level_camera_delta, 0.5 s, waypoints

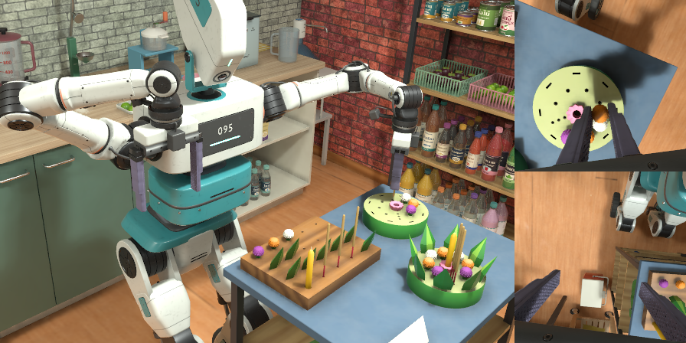R -170 645 1129, 0 100 0, 75 0 66, 128. L 419 810 1519, 0 100 0, 28 0 96, 25. Base. Camera 1752, 1 46 89, 100 -3 0

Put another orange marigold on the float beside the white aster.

R500500500 L501519500500500500499 B500500500
